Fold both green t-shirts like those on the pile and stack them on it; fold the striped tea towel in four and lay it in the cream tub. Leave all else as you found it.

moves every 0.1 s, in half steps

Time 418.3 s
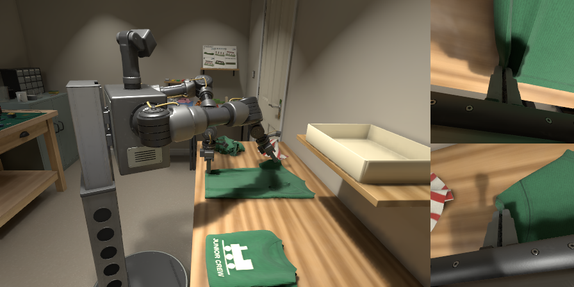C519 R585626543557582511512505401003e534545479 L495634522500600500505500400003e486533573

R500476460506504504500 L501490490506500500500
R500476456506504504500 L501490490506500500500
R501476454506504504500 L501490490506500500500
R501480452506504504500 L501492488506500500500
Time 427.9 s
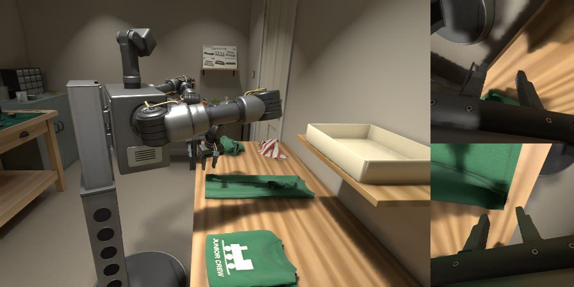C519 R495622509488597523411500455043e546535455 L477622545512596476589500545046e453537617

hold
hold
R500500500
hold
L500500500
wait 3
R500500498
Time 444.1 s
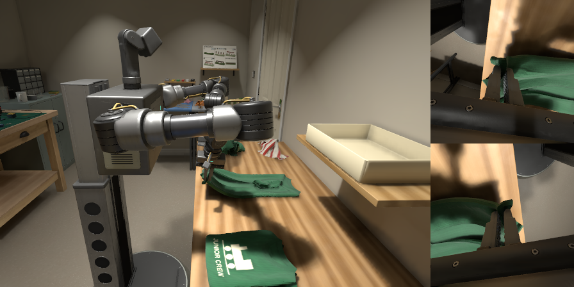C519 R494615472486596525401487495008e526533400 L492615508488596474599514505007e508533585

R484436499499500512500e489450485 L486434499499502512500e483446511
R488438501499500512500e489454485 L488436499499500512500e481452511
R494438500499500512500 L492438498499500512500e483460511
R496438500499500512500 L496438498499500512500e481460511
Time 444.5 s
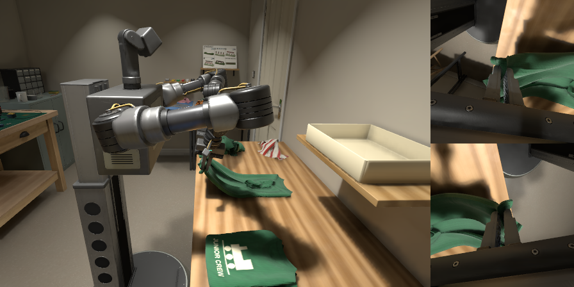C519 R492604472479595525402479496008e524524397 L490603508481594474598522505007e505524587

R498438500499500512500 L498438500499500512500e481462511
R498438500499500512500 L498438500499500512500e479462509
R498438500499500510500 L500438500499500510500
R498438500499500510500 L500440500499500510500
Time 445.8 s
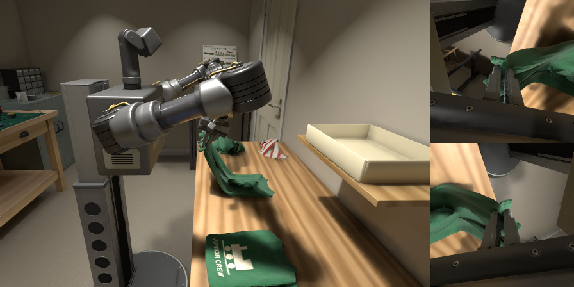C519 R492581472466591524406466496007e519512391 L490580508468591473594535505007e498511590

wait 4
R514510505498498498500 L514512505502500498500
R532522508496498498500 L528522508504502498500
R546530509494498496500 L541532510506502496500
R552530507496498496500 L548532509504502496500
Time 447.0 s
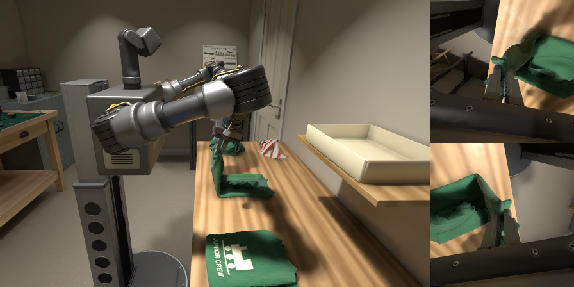C519 R507589473470593521405470495007e521514397 L505589510472593476595529505007e503515586

R562530503500500492500 L564530504500500492500e513506481
R564532504500500492500 L564530504500500492500
R562532503500500492500 L560532503500500492500
R560532503500500492500 L560532503501500490500
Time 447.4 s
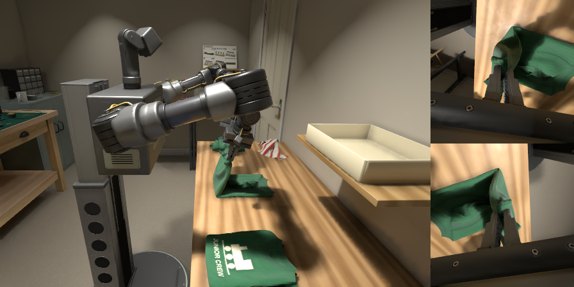C519 R519595474474594521403475494007e522517399 L517595511476594476597525505007e505517583

R560534503501500490500 L562534503501500490500
R560534503501500490500 L560534503501500490500
R558536503501500490500 L558536503500498492500
R556536503500500492500 L556536503500498492500
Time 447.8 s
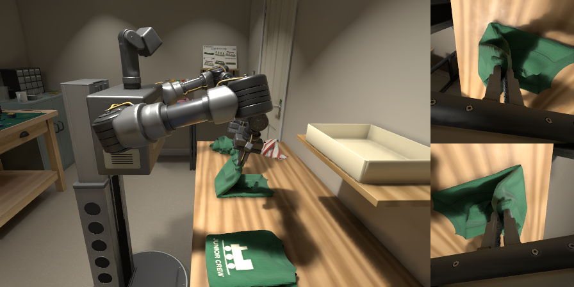C519 R530602475480596521402480494007e524520402 L528602511482595476598520505007e508521579

R552540503500502492500 L552540503500500492500
R550540503500502492500 L548540503500500492500
R544544502500500492500 L544542502500500492500
R542544502 L542544502e513520481
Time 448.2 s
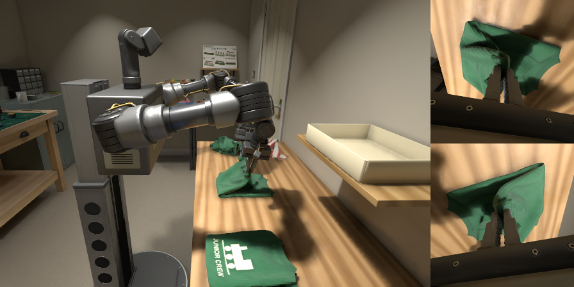C519 R540609475484596522401485495007e525525406 L537609512486596477599516505007e511525576

R538546502500500496500 L540548500500500494500
R538548502500500496500 L538548502
R534548502500500494500e505524516 L534548502500500494500
R530548502500500494500 L530546502500500494500
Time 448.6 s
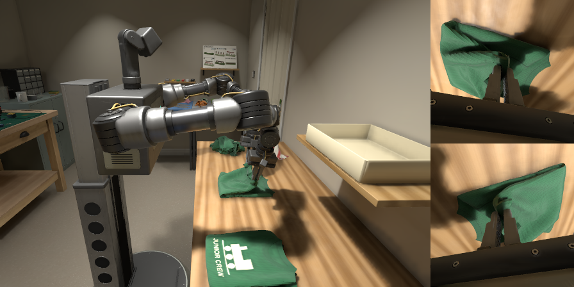C519 R547618476486597522401487494007e526531409 L545618512488597477599513505007e513530573

R526544501 L524544501
R522540501 L522542501
R518538501500500502500 L518538501500500502500
R516536501500500504500 L518536499
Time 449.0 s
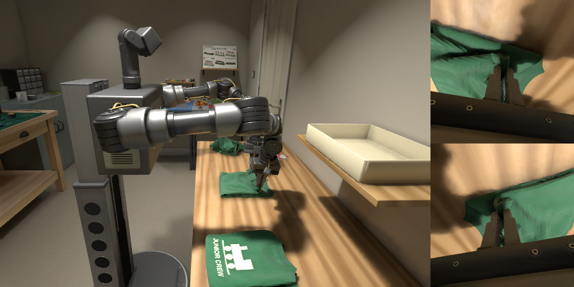C519 R551625476488597522401489494007e527535412 L549626513490597477599511505007e515535570

R512536501 L514534499500500504500
R510532501500500502500 L512532501
R506522500 L506522500
L502510500
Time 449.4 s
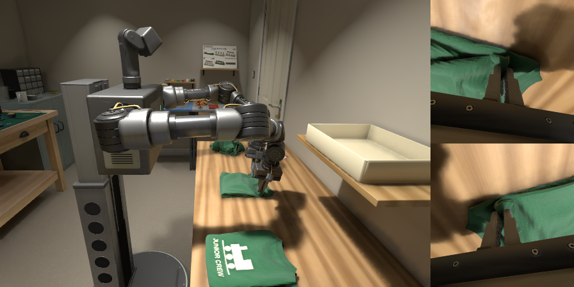C519 R553632476485597522401486494007e527540415 L551632512488596477599514505007e517540567

hold
hold
R496484500500502500500 L496484502502496500500
R492468500500504498500 L492468502502492498500
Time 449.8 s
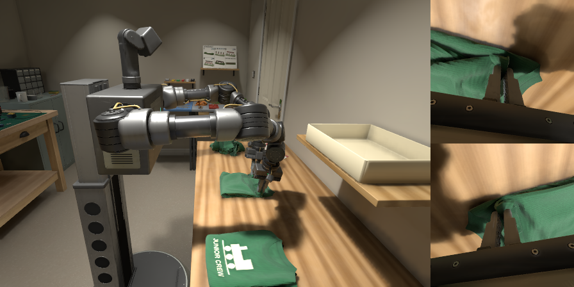C519 R553632476485597522401486495007e527540415 L551632513488597477599514505007e517540567

R486454499500504498500 L486454503502490498500
R480452497500504498500 L480450503502492498500
R478450499500504500500 L478448503502490500500
R476446499498506500500 L476446501502488500500e487464519
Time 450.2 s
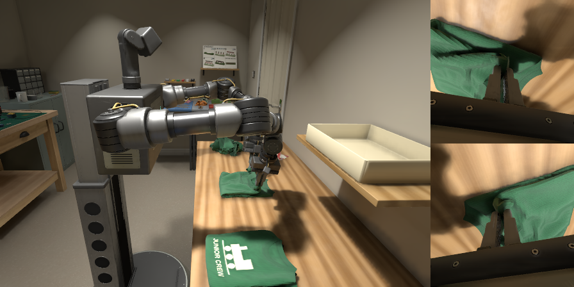C519 R550624476487597522401487497007e527534411 L548624513490597478599513511007e515534571

R470444498498506502500e493456484 L472446500502486502500e485462523
R464440500500506502500 L466440502502486502500e483460525
R458438500500506504500 L460438502502486504500e480462527
R456440500500506504500 L454440501502486504500e481466525
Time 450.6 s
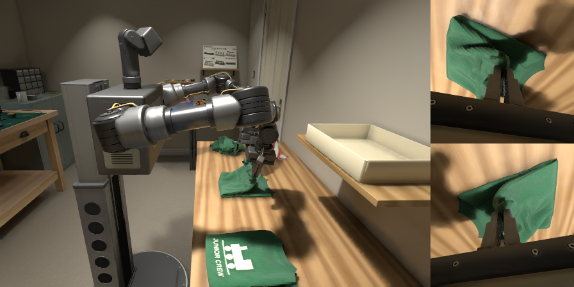C519 R545614476487597522401487501007e525527407 L543614513491597478597513520007e512527576

R454444499498506504500 L452444499502486504500e481468523
R452448499498506504500 L452448499502484504500e481470525
R450452499498506504500 L450454499502484504500e481470521
R446458497500504504500 L446458499502486504500
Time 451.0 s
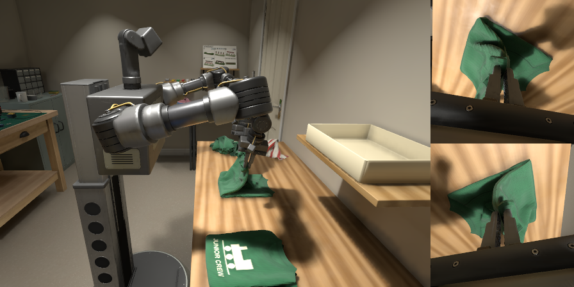C519 R535602476486597521401484506007e524520404 L533602513492597478594515531007e508521580

R444460497500504504500 L442460497502486504500
R440462497500506504500 L440462497502486504500
R438464497498506504500 L438466499504486506500
R436468498498506506500 L436468498504486506500
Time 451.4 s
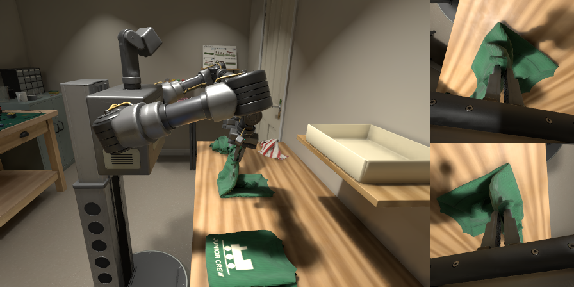C519 R524595475485596522402483509007e522517400 L522595513491597479591517539007e504517584

R432472498498506506500 L432470496502486504500
R434476496 L436476496502486504500
R454484497500502502500 L456484498
R480492499500502502500 L480494499
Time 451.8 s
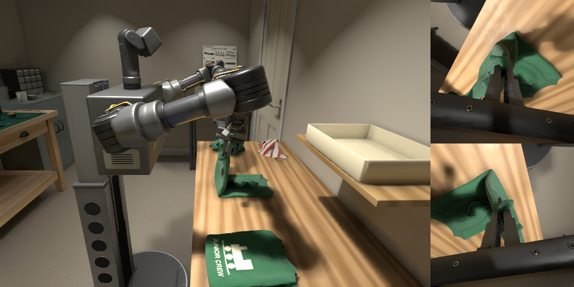C519 R512590475483596521403481512007e521514398 L511591513491597479587518547007e502514586

Re498494500 L496500500500498502500
R502502500500500502500
R500500500
hold
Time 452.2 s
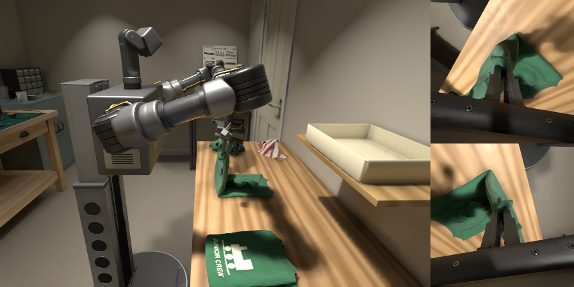C519 R512590475483596521403480513007e521514398 L510591513490597479586519547007e502514586

hold
hold
hold
hold
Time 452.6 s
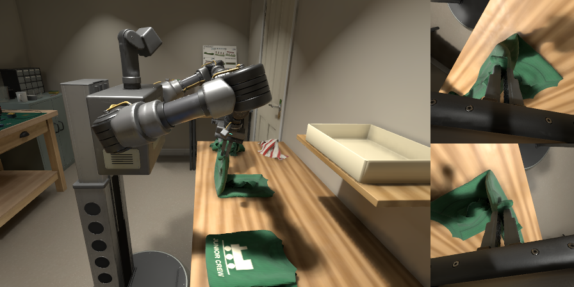C519 R512590475483596521403480513007e521514398 L510591512490597479586519547007e502514586

hold
R472502498500498504500 L472502498498506504500
R448506495499496510500 L448504497497510510500
R430510494501494512500 L430510496495514512500e496506508
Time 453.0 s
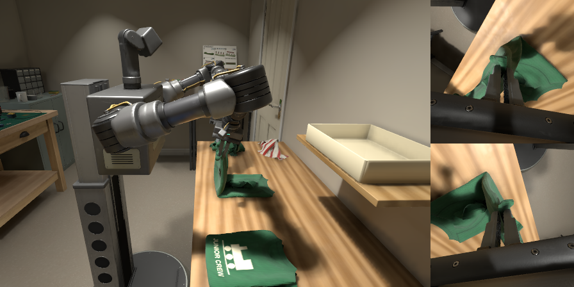C519 R509591474481596521403478512007e521515398 L508591512488597479587520545007e502515587

R432512494501494512500 L432512494495514512500
R436518494501494512500 L436518494495514512500
R440522495501494512500 L440522495495514512500
R444530495501494510500 L444530495495514510500
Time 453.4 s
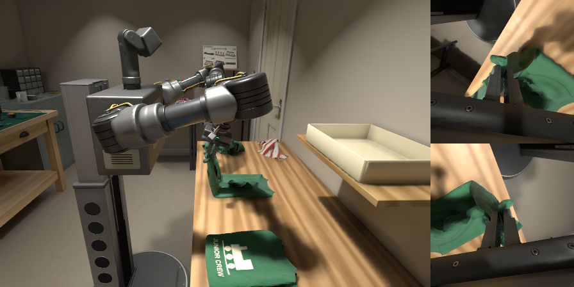C519 R497593473473594521405471508007e523519397 L495593511479595478589528537007e502517588

R446538495501494510500 L446538495495514510500
R448546495502494508500e512538509 L448544493494514508500
R452550495502494508500 L452550493494514508500
R458550496502494508500 L458550496494514508500
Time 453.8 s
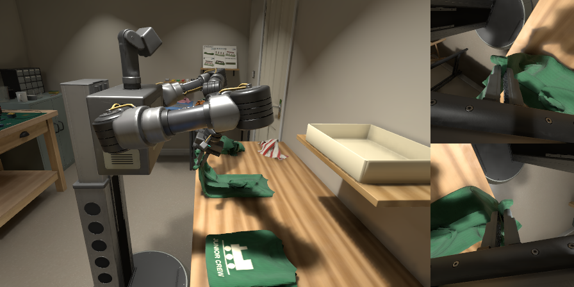C519 R487601473467592521406465504007e525526399 L485601510472593477590534527007e505525588

R466548496 L466550496496512508500
R472548496502496506500 L472546496496510506500
R474548497502496504500 L474546497496510504500
R478548497502496504500 L478546499496510504500
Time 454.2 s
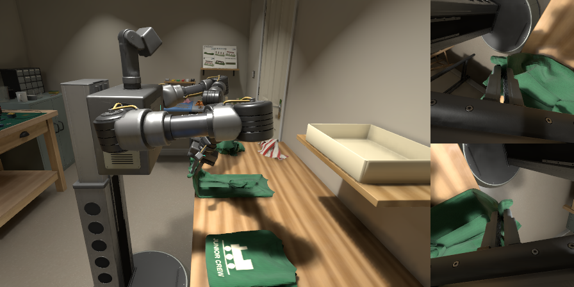C519 R480611472462590521408461501007e527535400 L478611510466591476590539518007e508534586

R482544499502496504500 L482544499496510504500
R490530499 L490530499
hold
L498502500
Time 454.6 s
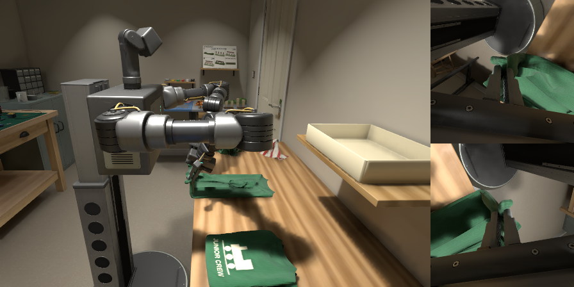C519 R478617472460589521409459499007e527542401 L476617509463590476590541514007e509540586

hold
hold
hold
hold
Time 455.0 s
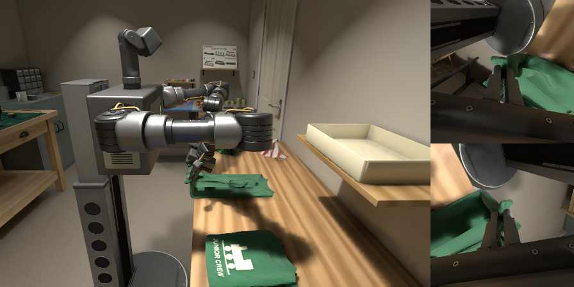C519 R478617472460589521409459499007e527542401 L476617509463590476590540514007e509540586

R516506501 L516506499498502500500
R532512502500498500500 L532512500498504500500e498504500
R544516502 L546516501498504500500e500504504
R548516501 L548516501498504500500e500504500
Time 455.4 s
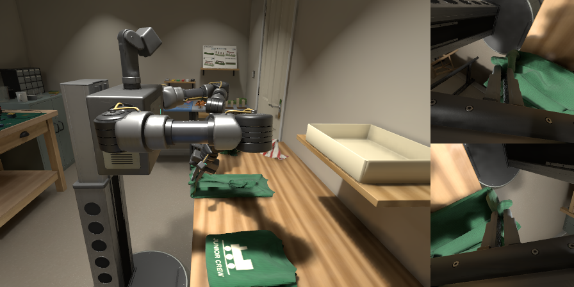C519 R482619472460589520409459498007e527542400 L481619509463590476591541512007e509541586

R550514501 L550514501498504500500e502504502
R552512503500498498500 L550512503498504498500
R554510505502498496500 L554510503498504496500
R556510505e500488500 L558510503498504496500
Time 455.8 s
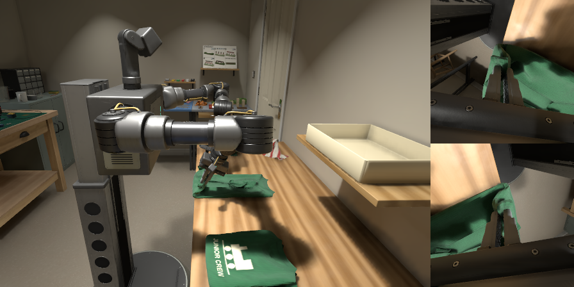C519 R492621473460589520408460497007e527543399 L490621510463590475591540509007e509542586

R560510503500500494500e500490502 L562512503498504496500
R564510504500498494500e500492508 L562510503498504494500
R564510504500498494500e499494510 L564510504
R566508504500498494500 L566508504500502494500
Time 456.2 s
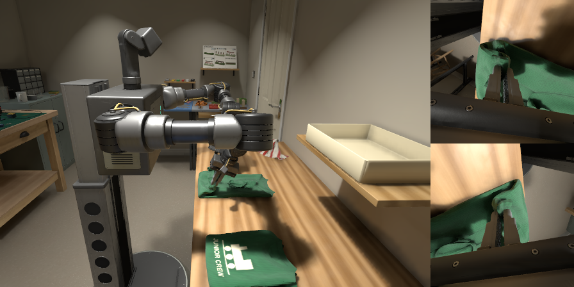C519 R502623473462590520408462496007e527541400 L500623510465590475592538506007e510541584

R566508504500500494500 L566508504500504494500
R566508504500500494500 L564506504498504494500
R566506504502500492500 L566506504498502492500
R566504506503500490500 L566506504501500490500
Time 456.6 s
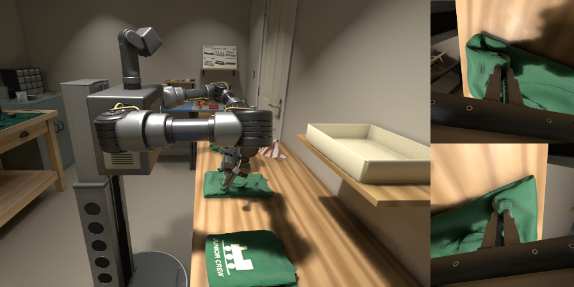C519 R516625474466592521406466495007e527540402 L514625511468591475594534504007e511541581

R568504506501500488500 L568504504501500488500
R570504504501500488500 L568504502501500488500e509486478
R570504504501500488500 L570504504501500488500
R568504504501500488500 L570504502501500488500
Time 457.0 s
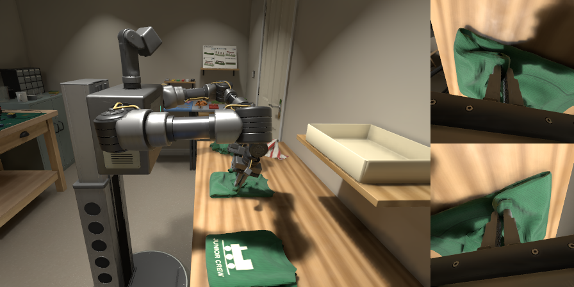C519 R529625475472594521404473495007e527539405 L527626512474594476596528505007e513539577

R564506504501500488500 L566504502501500488500
R562504503501500488500 L562502503501500488500
R554504503501500490500 L554504503501500488500
R548506503500500492500 L548506503501500490500
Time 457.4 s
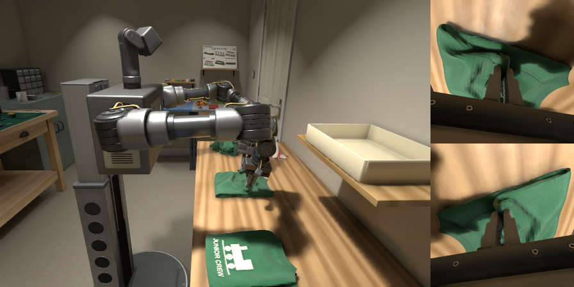C519 R541626475479595521402479495007e527538409 L539626512481595476598521505007e514538574

R544510502500500492500 L544510502
R542512502 L540512502500500494500
R538516502500500494500 L538516502500500494500
R534518502500500494500 L534518502500500494500
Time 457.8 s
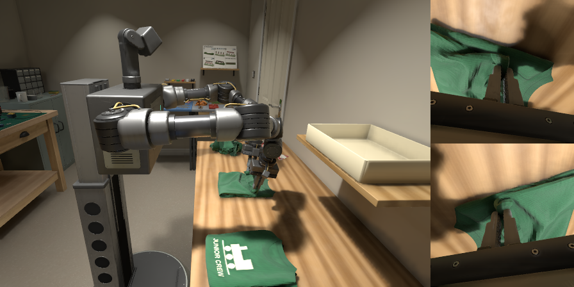C519 R549629476482596522402483495007e527539413 L547629513485596476598517505007e516540570

R530520502500500494500 L530520502500500494500
R526518501 L526520501
R516514499500500496500 L518514501500500496500
R508506500
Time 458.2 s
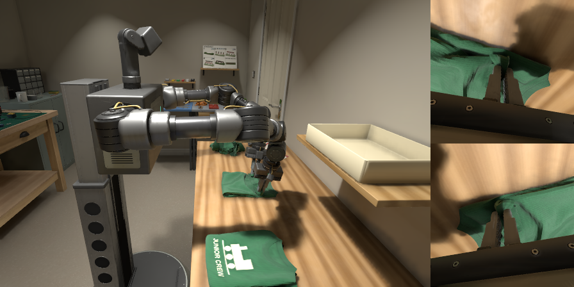C519 R554632476485596522401486494007e527542415 L552632513487596476599514505007e517542567

Re498494502
hold
hold
hold
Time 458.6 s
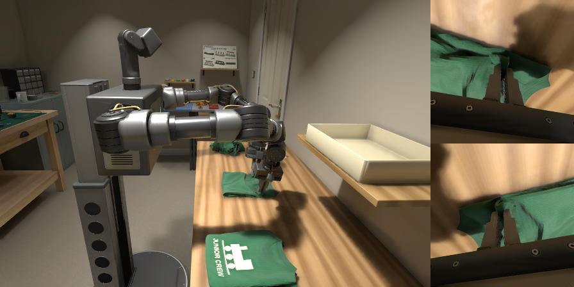C519 R554632476486597522401486494007e527541415 L552632513488596476599514505006e517542567

hold
hold
R500502500
hold
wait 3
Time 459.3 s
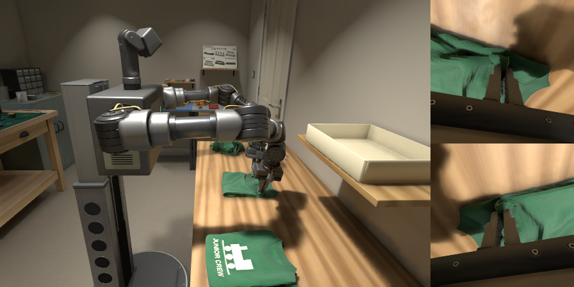C519 R554632476486597522401487494007e527541415 L552632513488596476599514505006e517542568

R504500498500500502505 L504500500500500500505
R508500498500500502509 L508500502502500500509
R510498501 L510498503
R510498503500500500517 L510498501502500500511
